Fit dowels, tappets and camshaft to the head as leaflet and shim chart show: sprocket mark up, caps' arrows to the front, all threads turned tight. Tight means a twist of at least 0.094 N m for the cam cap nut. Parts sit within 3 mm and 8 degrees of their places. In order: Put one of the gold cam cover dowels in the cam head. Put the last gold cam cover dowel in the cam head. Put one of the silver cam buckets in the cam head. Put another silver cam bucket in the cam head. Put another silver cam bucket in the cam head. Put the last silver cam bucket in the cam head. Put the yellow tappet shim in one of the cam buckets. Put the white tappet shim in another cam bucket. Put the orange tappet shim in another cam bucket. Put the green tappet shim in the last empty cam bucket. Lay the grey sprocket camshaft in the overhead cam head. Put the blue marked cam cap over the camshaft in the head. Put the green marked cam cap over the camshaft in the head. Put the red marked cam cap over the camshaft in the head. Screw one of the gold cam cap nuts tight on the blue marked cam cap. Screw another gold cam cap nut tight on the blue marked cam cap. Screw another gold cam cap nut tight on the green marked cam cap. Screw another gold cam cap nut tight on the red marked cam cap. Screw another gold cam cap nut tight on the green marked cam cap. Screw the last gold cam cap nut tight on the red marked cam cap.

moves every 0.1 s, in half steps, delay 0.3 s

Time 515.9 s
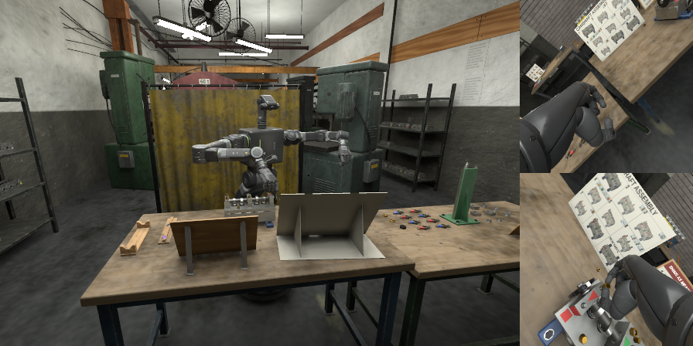C516 R517617548500600500553500415002t517534606i518558608m506544563r490543556l478542551e425568577 L640604643499600494513506599012t517472607i518434608m506457574r490460566l478461560e632565745

R498500499
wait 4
R500502500
R500504500
R500506500
R498506499
R498504499
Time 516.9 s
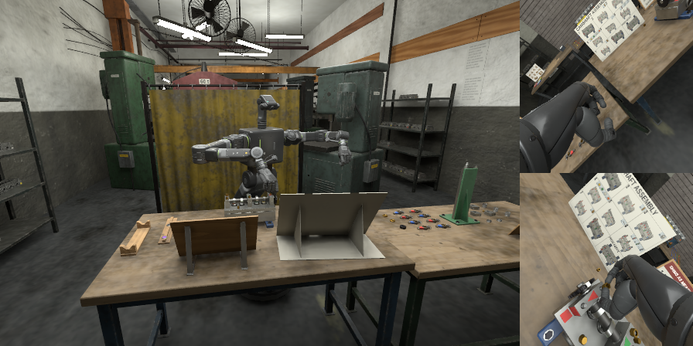C516 R517618547500600500553500415002t517534606i518558608m506544563r490543556l478542551e425568576 L640604643499600494513506599012t517472607i518434608m506457574r490460566l478461560e632565745

R498504499
R500504500
R499504502
R498498499
R500496497t501505497
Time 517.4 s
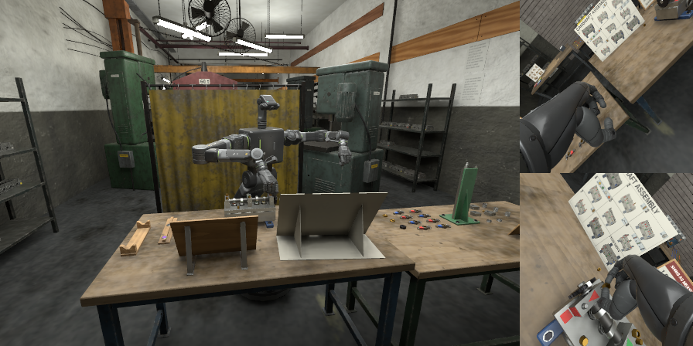C516 R517619547500600500553500415002t517534606i518558608m506544563r490543556l478542551e425568577 L640604643499600494513506599012t517472607i518434608m506457574r490460566l478461560e632565745

hold
hold
hold
hold
R499496502
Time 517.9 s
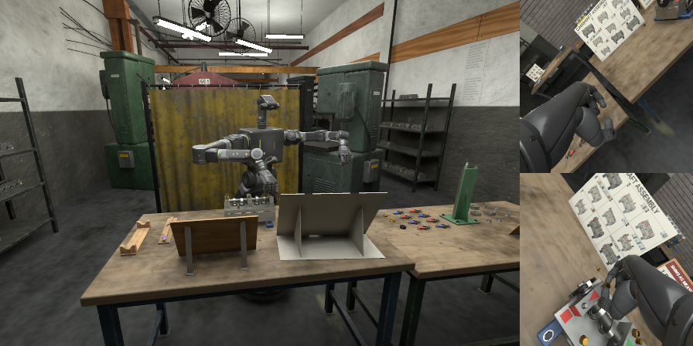C516 R517619547500600500553500415002t518534606i518558609m506544563r490543556l478542551e425568577 L640604643499600494513506599012t517472607i518434608m506457574r490460566l478461560e632565745

R499492502
R500490500
R498490499
hold
hold
hold
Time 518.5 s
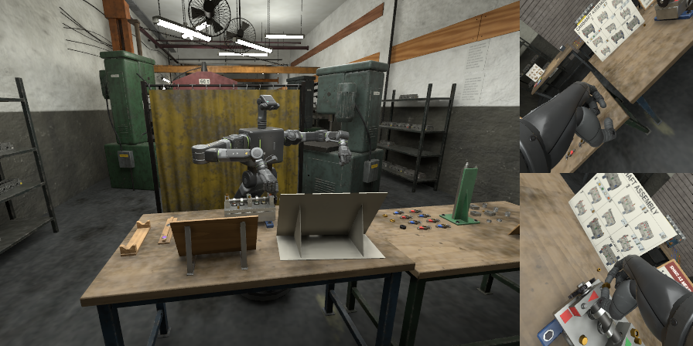C516 R517617547500600500553500415002t518534606i518558609m506544563r490543556l478542551e425568576 L640604643499600494513506599012t517472607i518434608m506457574r490460566l478461560e632565745

hold
R499502502
R499504502
R499506502
R497506500
hold
R498504499
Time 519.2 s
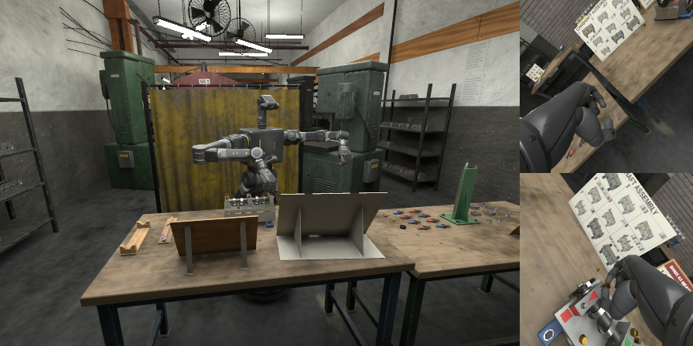C516 R517618547500600500553500415002t518534606i518558609m506544563r490543556l478542551e425568577 L640604643499600494513506599012t517472607i518434608m506457574r490460566l478461560e632565745

R500504500
R500504500
R500504500
hold
R500498500
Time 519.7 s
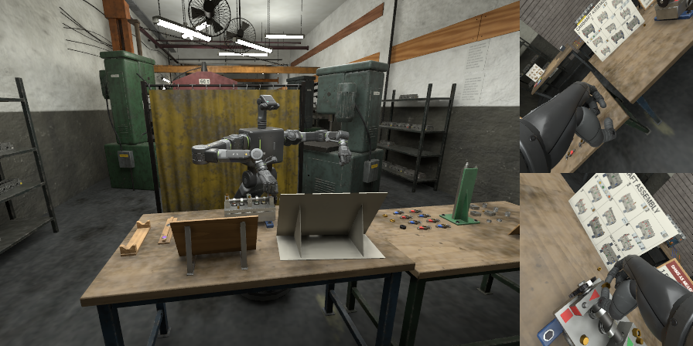C516 R517619547500600500553500415002t518534606i518558609m506544563r490543556l478542551e424569577 L640604643499600494513506599012t517472607i518434608m506457574r490460566l478461560e632565745

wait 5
Rt501506497i501495497m500500501r500500501
Rt500500499i500502499m500500502l500500501
Rt500498500i500505500m500500503r500499502l500499502
Rt497498500i503504501r500499502
Rt493500500i507501501m500500502r500499502l501499502
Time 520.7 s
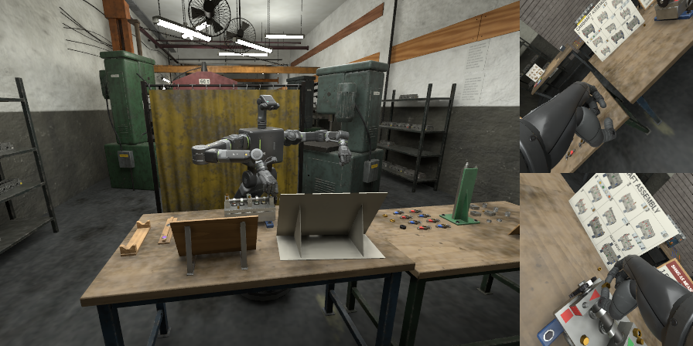C516 R517619547500600500553500415002t518534606i518558608m506544564r490543556l478542551e424569577 L640604643499600494513506599012t517472607i518434608m506457574r490460566l478461560e632565745

Rt490502500i509497500m500500502r500500502
Rt491502500i507496500l501500502
Rt496504499i502495499m500500502r500500501
Rt502507499i498493498r500500501l500500501
Rt506509498i495491497
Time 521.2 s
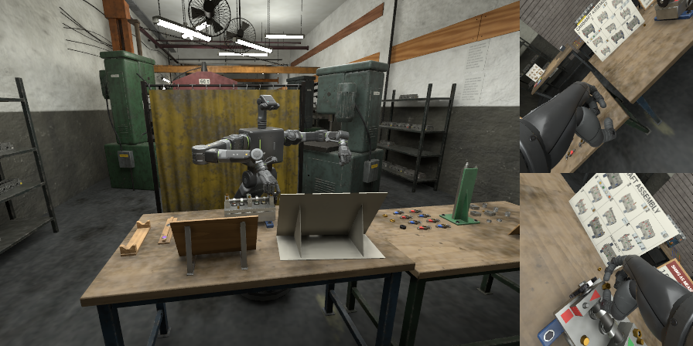C516 R517619548500600500553500415004t510533606i527560609m506544567r490542559l478541554e425569577 L640604643499600494513506599012t517472607i518434608m506457574r490460566l478461560e632565745

Rt507507498
Rl500500501
Rt507505497i496494496m500500501r500500501
Rt507506497
Rt508506496i495495496
